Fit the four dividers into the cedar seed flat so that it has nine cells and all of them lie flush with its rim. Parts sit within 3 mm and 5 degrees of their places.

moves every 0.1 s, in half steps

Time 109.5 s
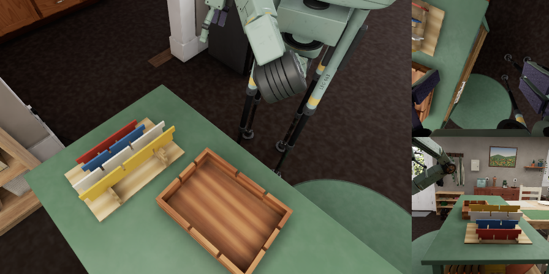C557 R503620429480598492536515592120e541598356

R500500500500500500495
R491504490501496501500
R477508472503488503487
R463514453505480506500
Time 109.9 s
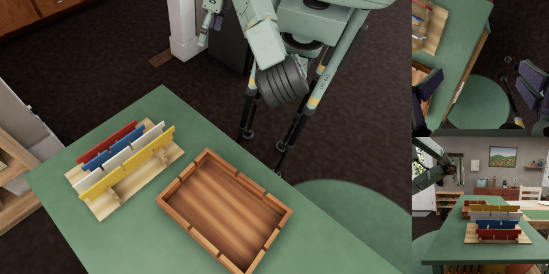C557 R500621425479598492530514594108e542600355

R451518437507476510485
R440522422506470513500e548524467
R438522419506468513483e557512473
R432524413505464514500
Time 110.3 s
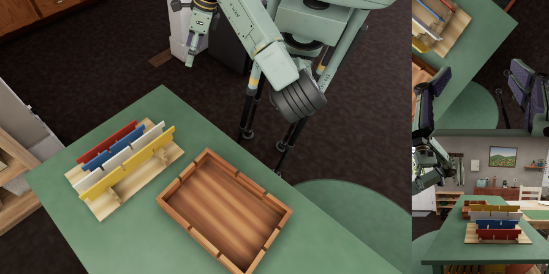C557 R487625408473596492507511599088e551605348

R434524414503466516485
R431524411503466516500
R431522411503464516483
R434522414501464516500e509520489
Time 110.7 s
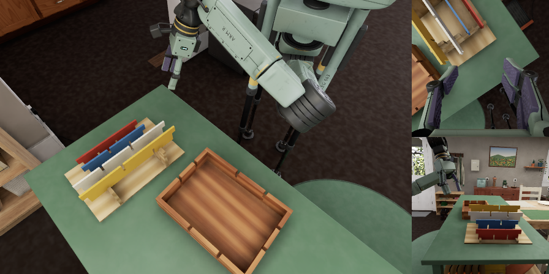C557 R472631389466593486480507598068e556609344

R434524414499464517484e503518492
R431524411499464517500e499516493
R431524411498464518483e493514495
R432524413496466517500
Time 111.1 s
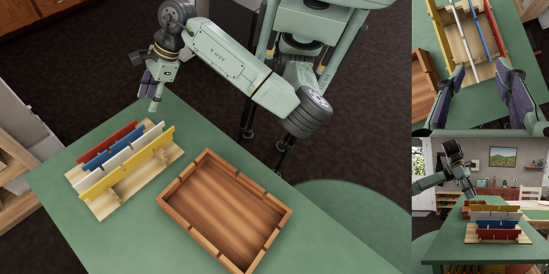C557 R457636370460589476454504589047e556613343

R434522414495466515488
R438520422495466515500
R444518429494470514492
R455514444494476511500
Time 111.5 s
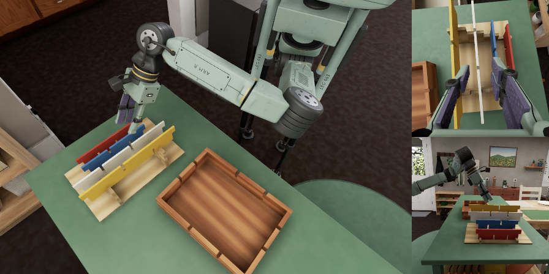C557 R446640355459584465436501577036e551614344

R467510457497482508500
R480504478497490506500
R492502491
hold
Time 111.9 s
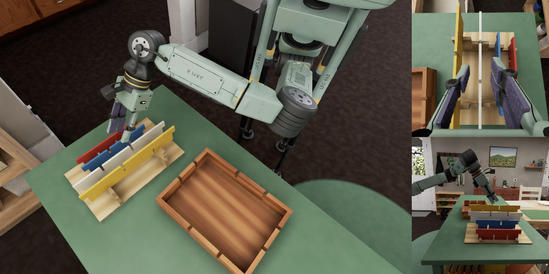C557 R441642349460582460430500571035e548614344

hold
R496518498
R493540495
R492554491501500501500
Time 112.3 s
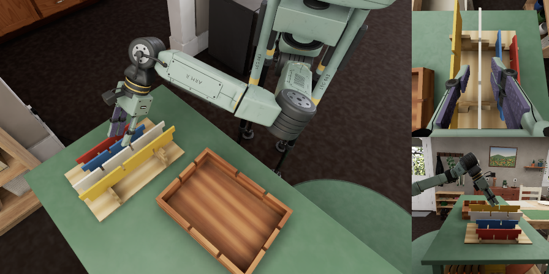C557 R440647348459582460430500571035e548616344

R492558491501500501497
R492560491
R493558493500500500495
R495548494
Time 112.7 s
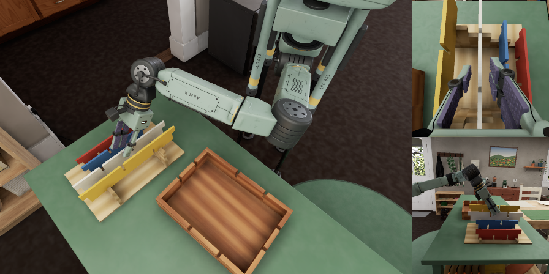C557 R439660346459582460430500571030e548622342

R496536496
R499518499
hold
hold
R500500500500500500470
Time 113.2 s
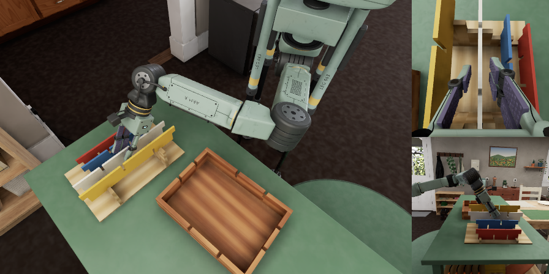C557 R438663346459582460430500571030e548625341

hold
hold
hold
hold
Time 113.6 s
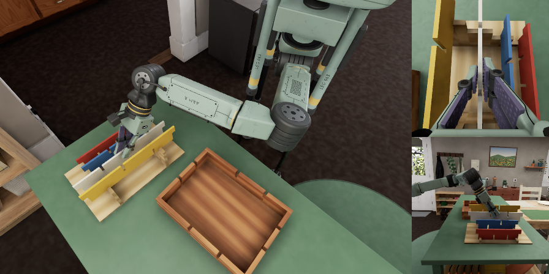C557 R438664346459582460430500571006e548625341

hold
hold
hold
hold
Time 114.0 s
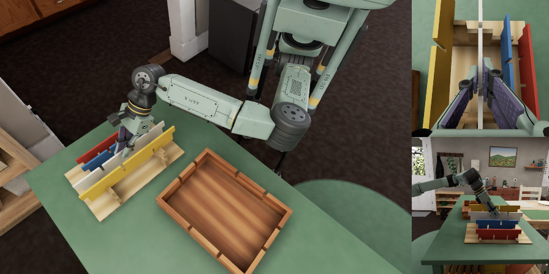C557 R438664346459582460430500571005e548625341

hold
R500478500
R500454500e498486504
R500428500
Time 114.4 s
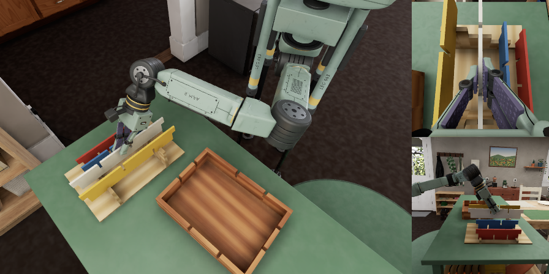C557 R438657346459582460430500571005e548623342

R504414499500498500500
R516402494500490500500
R532406490500480500500
R546438485500472500500
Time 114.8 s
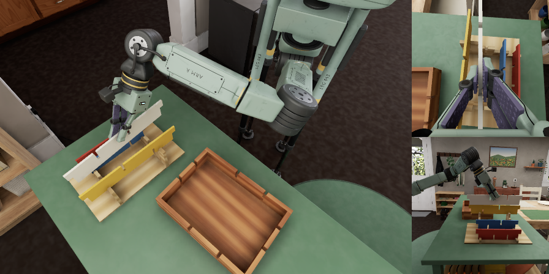C557 R443637345463582456423499564005e548613345

R558472480499466499500
R562494476499462499500
R565502476500462500500
R565506476500462500500
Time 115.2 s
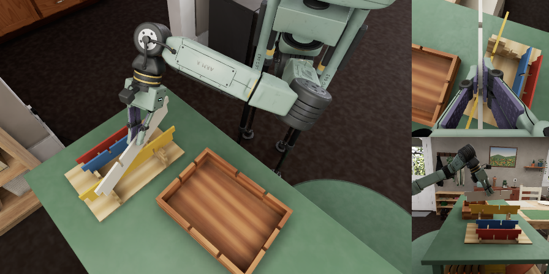C557 R457636340476582448408499540005e554608345

R563506478500462500500
R563508478499462499500e521496497
R562506479499462499500
R565506479501462499500
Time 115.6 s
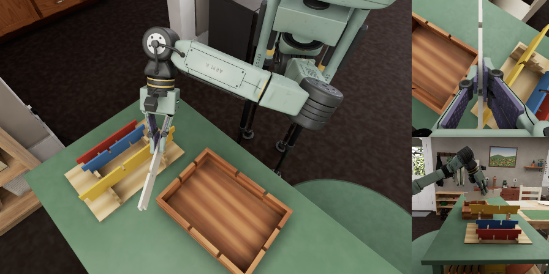C557 R471637335492582443401499513005e560607345

R565506479501464499500
R565506479500462500500
R562506479500462500500
R562506479501462499500
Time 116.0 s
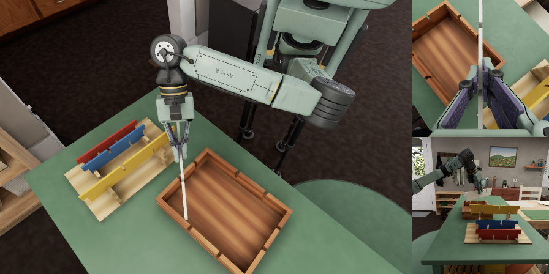C557 R485639330508582443401499484005e566606344

R562506479500462497500
R563506478499462499500
R565506479500464500500e534482507
R565506479500464500500e536472513
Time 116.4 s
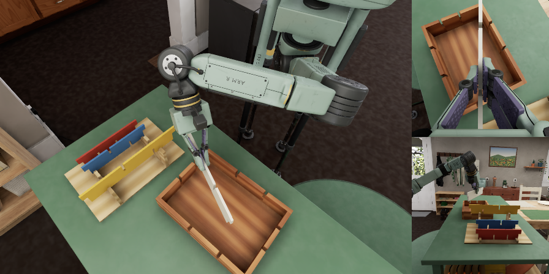C557 R499640325524582448409499457005e572604345

R563504481500462500500e532472514
R563506481500462500500e530476513
R560512481500464500500e529482511
R559530482500464500500e527498503
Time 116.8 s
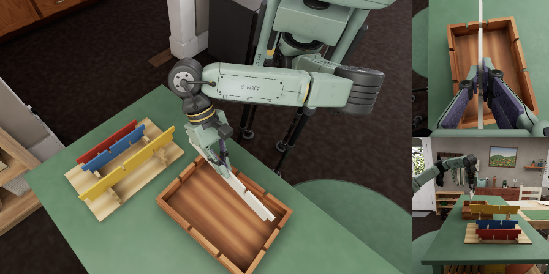C557 R512643321537582456425499434005e579599347

R553548484501468499500
R536562489501480499500
R514560495500492500500
R504552499
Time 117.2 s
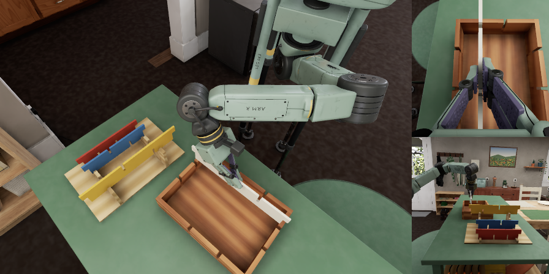C557 R519655319543582462434500425005e583603345

R500540500
R500522500
hold
hold
hold
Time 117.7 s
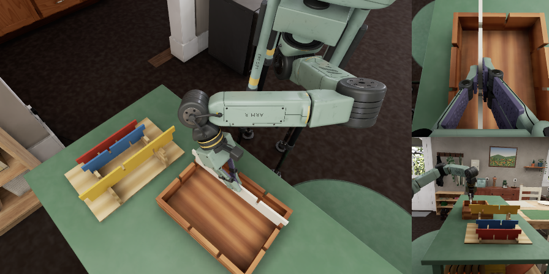C557 R519659319543582462434499425005e583605344

R499510501
R499522501
R500528500
R500526500500498500500
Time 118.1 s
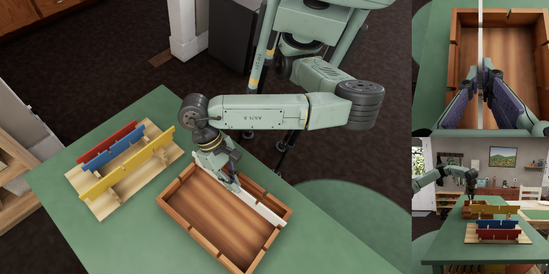C557 R519662319543582462434499425005e583607343

R500524500
R500522500
R500514500
hold
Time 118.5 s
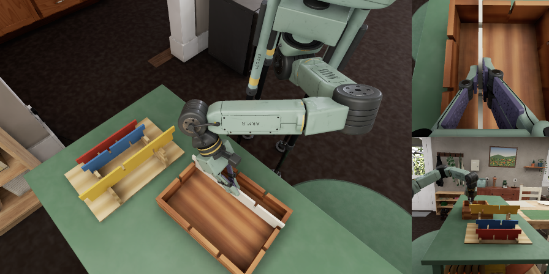C557 R519668319543582462435500424005e583609342

hold
hold
R501500499
R501502499
R500506500
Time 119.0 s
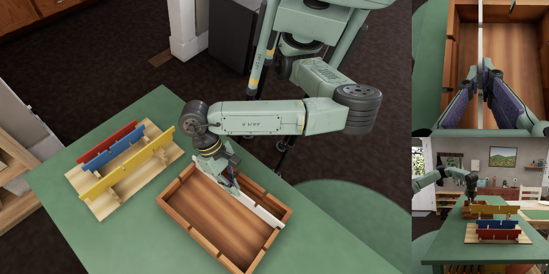C557 R519668319543582462435499424005e583609342

R500510500
R500512500
R500514500
R499518501
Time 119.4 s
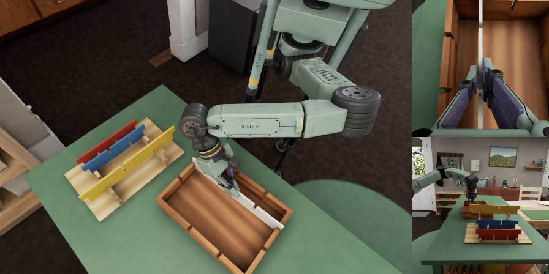C557 R519671319543582462435499424005e582610342

R499520501
R501520501
R500518500
R500516500
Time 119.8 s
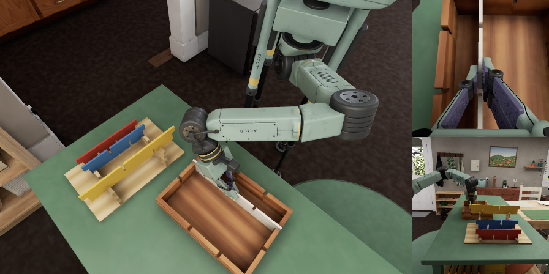C557 R519675319543582462435500424005e582612341

R500512500
R500508500
R500506500
hold
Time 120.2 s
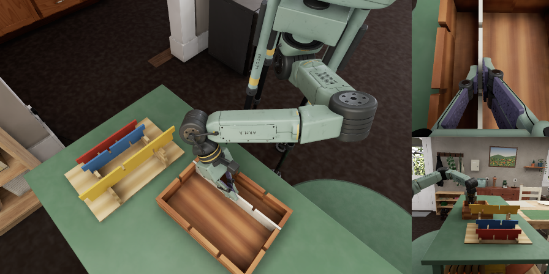C557 R519677319543582462435499424005e582613341

hold
R500500500500500500514
hold
hold
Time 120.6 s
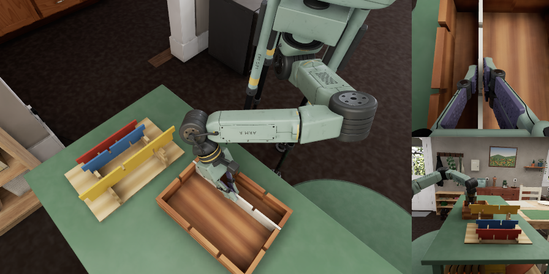C557 R519677319543582462435499424013e582613341

hold
hold
hold
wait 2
R500478500
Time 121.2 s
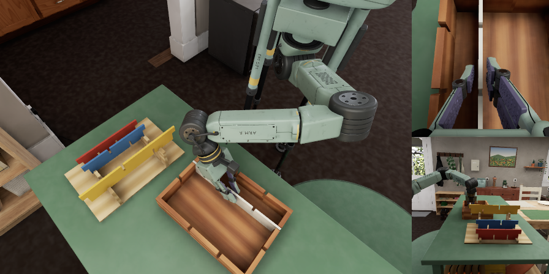C557 R519677319543582462435500424020e582613341

R499452501500502500500
R493430504500504500500
R481418506499510499503e492466515
R458428516499522499500e477472513
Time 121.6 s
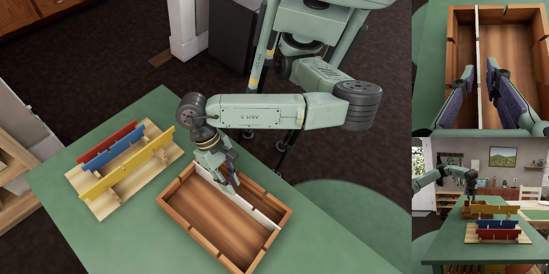C557 R516661320541582459430499428022e582607343

R439450525497532497500e464480508
R429468529497538497500e457484506
R429480529497538497500
R429484529496538498500
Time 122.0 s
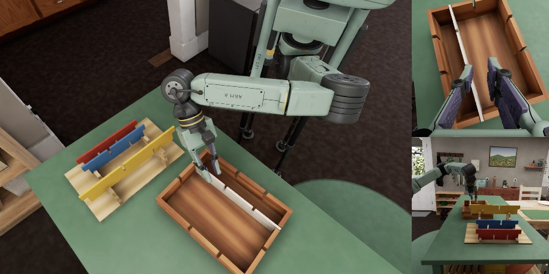C557 R501655327530580448413500450023e573603345

R429484529496538498503
R429484529497538500500
R429484529497538500504
R428484530497538500500
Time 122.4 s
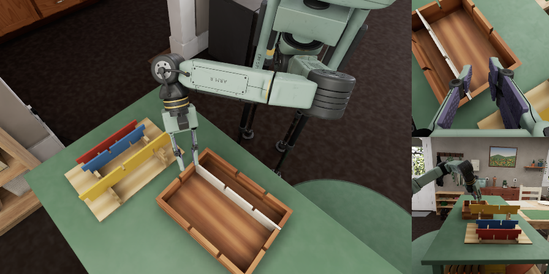C557 R485651333514578440403500477027e565601347

R428484530497538500500
R429484529496538501500
R429484529496538501500e469514498
R430482530496538501500e470518497
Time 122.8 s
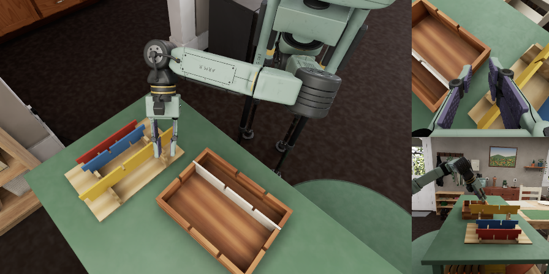C557 R470647340496577436400500505027e558601348

R426484532497540500504e470514500
R428484530496538501500e469526496
R428484530497538503505e468530494
R432486529497538503500e473522497
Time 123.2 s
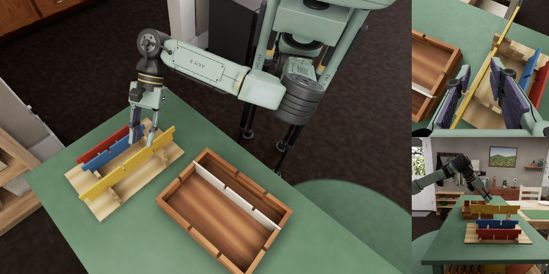C557 R454644346478575438406500534032e550606347

R429482532496540501500e474514501
R429484532496538501500e469528498
R429490532497538503500e469536496
R429510529498538504500e473538494
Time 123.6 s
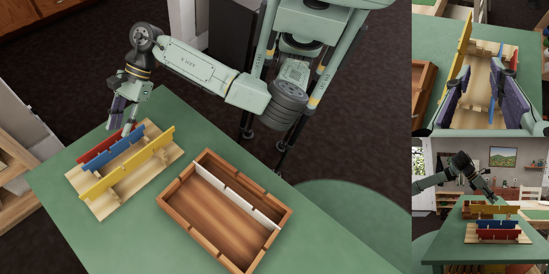C557 R439641353460573445419500559032e543612347

R433530528497536503503
R454556520497526503500
R477572510499514501500
R494566503
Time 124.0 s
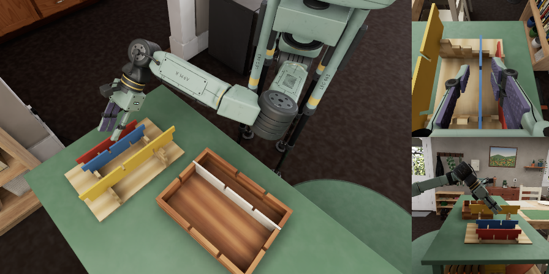C557 R430654357451572451430501571036e540619346

R501546501
R501524501
hold
hold
hold
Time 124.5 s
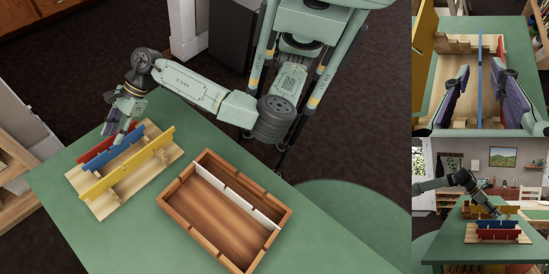C557 R430658357451572451430500571036e540622345

R496516496501500501497
R493534493501500501496
R493546490
R492548491
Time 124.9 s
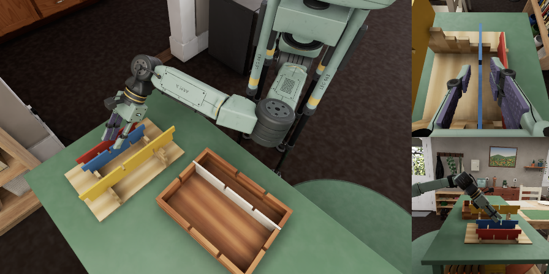C557 R429664356451572451430500571031e540626344

R495540494
R496530496
R499516499
hold
